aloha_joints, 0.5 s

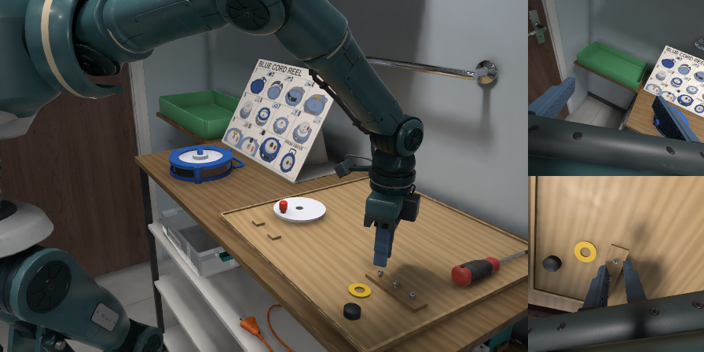R joints 48 114 -98 86 -63 46 -122, 126 -679 60, 0 0 -100, 99 -16 0, 21. L joints 30 81 -2 137 -111 56 36, 450 265 417, 87 -32 -38, -35 -94 -1, 110. Torso joints 383. Base. Camera -541 -697 459, 88 30 -38, 32 -95 0
[0.516, 1.420, -0.033, 2.393, -1.943, 0.985, 0.626, 1.00, 0.838, 1.994, -1.717, 1.500, -1.106, 0.806, -2.121, 0.19, 0.383, 0.000, 0.000, 0.000]

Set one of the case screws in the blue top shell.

[0.521, 1.419, -0.037, 2.393, -1.944, 0.987, 0.626, 1.00, 0.839, 1.962, -1.748, 1.481, -1.099, 0.771, -2.121, 0.16, 0.383, 0.000, 0.000, 0.000]
